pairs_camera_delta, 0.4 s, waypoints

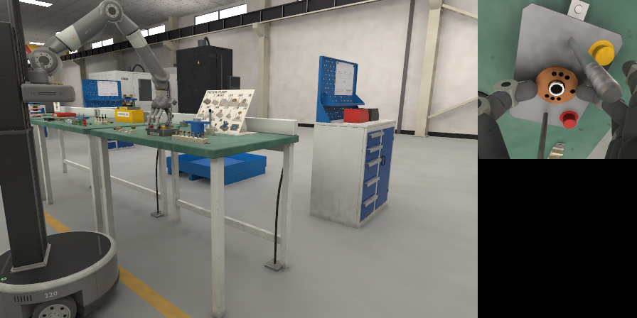R -445 -193 1777, -1 98 20, -46 17 -87, 49, tips 0 -38 161, 30 95 176, 0 34 161, -30 95 176. Base. Camera 1065, 0 -98 -20

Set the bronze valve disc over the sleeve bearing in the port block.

rotation rx=+0.0 ry=-0.5 rz=-0.1 grip=+1 thumb thumb_x=+0 thumb_y=-2 thumb_z=+2 index index_x=+0 index_y=+0 index_z=+0 middle middle_x=+0 middle_y=+1 middle_z=+3 ring ring_x=+0 ring_y=+0 ring_z=+0 | base forward=+0 left=+0 turn_left=+0.1
